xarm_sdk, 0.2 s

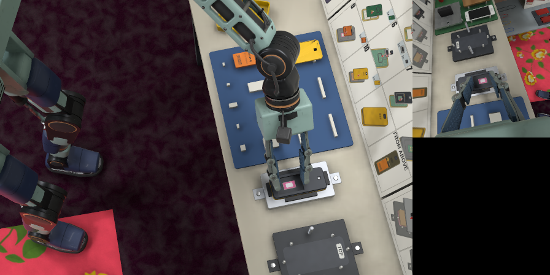R 695 -85 883, 21 -49 -85, -91 -41 1, 45. Camera 654 -508 2194, -10 34 -94, 98 18 -4
arm.set_servo_cartesian([695.1, -84.5, 883.1, 179.2, -32.1, -65.5])
arm.set_gripper_position(275)

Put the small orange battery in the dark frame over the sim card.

arm.set_servo_cartesian([681.8, -59.9, 894.8, 179.0, -33.4, -57.3])
arm.set_gripper_position(286)
